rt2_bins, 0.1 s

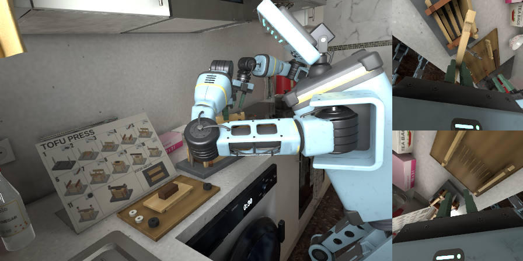R 495 -227 208, 23 25 -94, -73 -60 -34, 28. L 449 32 220, 17 -38 -91, 48 -78 41, 11. Base. Camera 70 908 459, 49 -82 -29, -87 -48 -11

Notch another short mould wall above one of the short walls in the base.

0 127 109 117 124 135 106 190 131 129 121 139 135 149 255 128 128 128
